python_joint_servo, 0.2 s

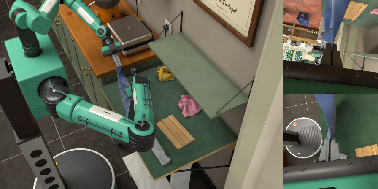R joints 91 58 -105 125 97 -50 -29, 455 -143 257, -1 52 -86, 100 0 -1, 2. L joints 103 51 -119 124 133 -19 127, 466 53 321, 2 -84 -54, 100 4 -3, 2. Torso joints 755. Base. Camera 25 -1251 1504, 28 63 -72, 89 -45 -5
right.servo_j([1.594, 1.010, -1.836, 2.187, 1.697, -0.871, -0.504])
right.gripper.move(0.002)
left.servo_j([1.795, 0.896, -2.080, 2.171, 2.317, -0.336, 2.219])
left.gripper.move(0.002)
torso.move(0.755)
base.move(0.000, 0.000, 0.000)

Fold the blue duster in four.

right.servo_j([1.657, 0.965, -1.851, 2.201, 1.645, -0.993, -0.399])
right.gripper.move(0.000)
left.servo_j([1.656, 0.942, -1.987, 2.162, 2.351, -0.351, 2.097])
left.gripper.move(0.000)
